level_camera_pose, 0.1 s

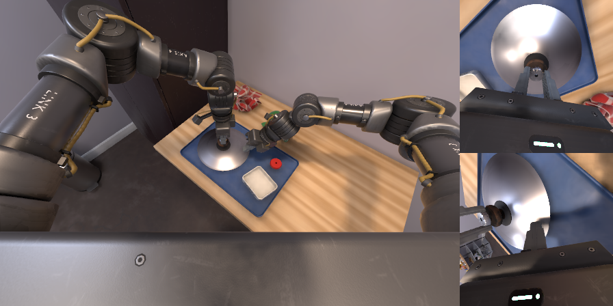R 67 597 390, -52 85 12, 85 50 17, 0. L -27 549 410, 0 100 0, -10 0 100, 26. Base. Head 0 58. Camera 626, 0 85 53, 100 0 0
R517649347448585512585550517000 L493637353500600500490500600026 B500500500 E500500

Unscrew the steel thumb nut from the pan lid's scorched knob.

R517651347449585511585549517000 L493638353500600500447500585000
